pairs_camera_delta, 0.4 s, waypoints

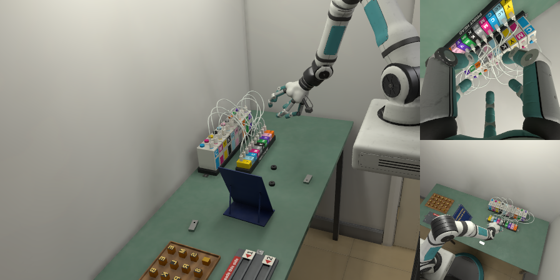R 293 -134 1666, -52 54 66, -72 -70 1, 74, tips 0 -45 147, 43 -14 147, 26 36 147, -26 37 147, -42 -14 147. Base. Camera 1775, -10 -87 -48

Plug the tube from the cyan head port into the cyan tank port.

done
